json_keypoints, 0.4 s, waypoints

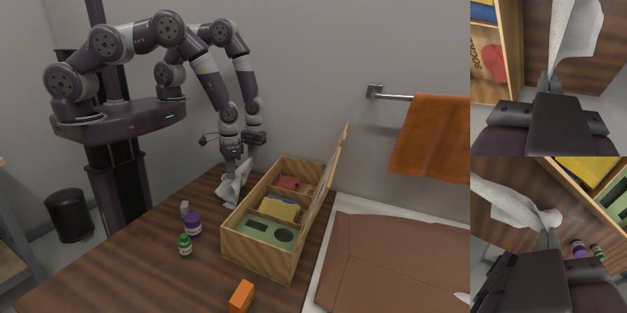R 424 69 148, 1 1 -100, 74 -67 0, 5. L 426 251 136, 1 0 -100, -100 0 -1, 7. Base. Camera 793 -530 532, -46 79 -41, 87 50 -1
{"right": {"points": [422.3, 67.9, 267.8, 414.3, 77.7, 147.8, 433.2, 60.7, 147.8]}, "left": {"points": [425.4, 250.4, 256.2, 412.9, 250.7, 136.1, 439.6, 250.7, 136.3]}, "base": [0.0, 0.0, 0.000]}

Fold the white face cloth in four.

{"right": {"points": [449.9, 67.4, 251.1, 442.9, 76.4, 131.0, 460.8, 60.3, 131.2]}, "left": {"points": [453.0, 250.8, 241.5, 442.6, 251.1, 121.3, 466.2, 251.1, 121.6]}, "base": [0.0, 0.1, 0.000]}
